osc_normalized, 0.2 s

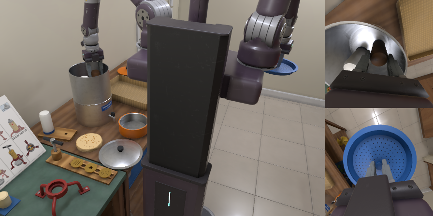R 462 -280 1122, 24 -5 -97, -22 -98 0, 21. L 191 567 1013, 0 0 -100, 79 -61 1, 49. Base. Camera -796 -174 1579, 79 29 -54, 37 -93 3

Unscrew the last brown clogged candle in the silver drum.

[0.000, 0.000, 0.000, 0.000, 0.000, 0.000, 0.66, 0.000, 0.000, 0.000, 0.000, 0.000, 0.000, 0.17, 0.000, 0.000, 0.000]
